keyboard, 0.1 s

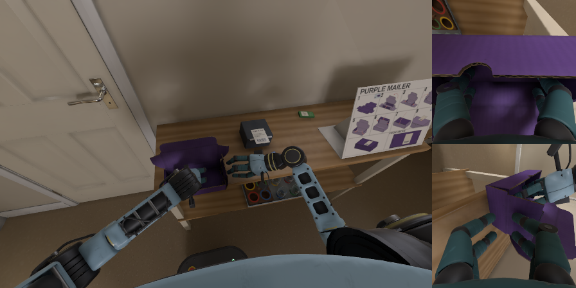R 63 559 305, -83 54 12, -55 -83 -11, 25, tips 19 -21 131, 19 20 131, -19 21 131, -19 -21 131. L -104 599 292, -9 86 51, -98 1 -19, 97, tips 19 58 132, 19 -56 133, -19 -60 131, -19 60 131. Base. Head -12 53. Camera 1425, 0 80 61, 100 0 0

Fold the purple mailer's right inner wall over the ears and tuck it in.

R> a7 s2 i1 l4 z3 L> x15 index 0 -1 -1
